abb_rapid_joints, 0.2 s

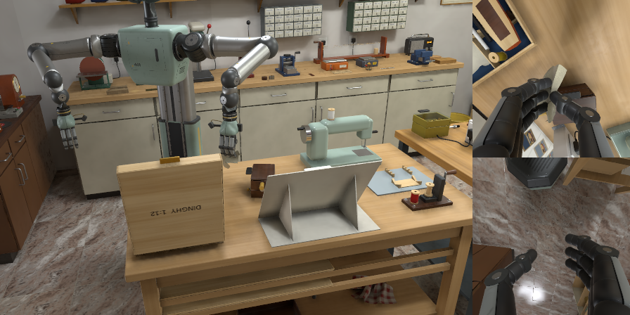R joints 90 61 -109 120 -73 -10 103, 418 -300 959, 1 0 -100, 72 70 1, 45, tips 0 -32 145, 23 31 147, 0 30 147, -23 30 146. L joints 45 94 -62 115 -71 -5 108, 360 501 978, 5 -1 -100, -100 5 -5, 1, tips 0 6 143, 23 -8 145, 0 -12 147, -23 -9 145. Torso joints 847. Base. Camera 1824 1102 1675, -85 -33 -41, -35 94 -4
T_ROB_R: MoveAbsJ [90.0,61.3,-108.5,120.1,-73.4,-9.5,103.2], vmax, fine, tool0;
T_ROB_R: g_MoveTo 44.7;
T_ROB_R: Set_thumb [0.0,-32.2,145.1];
T_ROB_R: Set_index [23.0,30.7,146.7];
T_ROB_R: Set_middle [0.0,30.3,146.7];
T_ROB_R: Set_ring [-23.0,30.2,146.5];
T_ROB_L: MoveAbsJ [45.4,93.8,-61.9,115.1,-70.9,-5.2,108.1], vmax, fine, tool0;
T_ROB_L: g_MoveTo 0.7;
T_ROB_L: Set_thumb [0.0,6.5,143.4];
T_ROB_L: Set_index [23.0,-8.1,145.4];
T_ROB_L: Set_middle [0.0,-11.9,146.9];
T_ROB_L: Set_ring [-23.0,-8.8,145.4];
Set_torso [847.1];
Set_base [0.0,0.0,0.0];

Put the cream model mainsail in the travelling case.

T_ROB_R: MoveAbsJ [90.0,61.2,-108.5,120.1,-73.4,-9.5,103.3], vmax, fine, tool0;
T_ROB_R: g_MoveTo 44.5;
T_ROB_R: Set_thumb [0.0,-32.5,145.0];
T_ROB_R: Set_index [23.0,30.7,146.6];
T_ROB_R: Set_middle [0.0,30.3,146.6];
T_ROB_R: Set_ring [-23.0,30.2,146.4];
T_ROB_L: MoveAbsJ [45.3,93.9,-61.9,115.1,-70.8,-5.2,108.0], vmax, fine, tool0;
T_ROB_L: g_MoveTo 0.0;
T_ROB_L: Set_thumb [0.0,4.7,142.5];
T_ROB_L: Set_index [23.0,-8.4,145.2];
T_ROB_L: Set_middle [0.0,-8.6,144.8];
T_ROB_L: Set_ring [-23.0,-8.4,145.3];
Set_base [-1.2,2.9,-4.4];
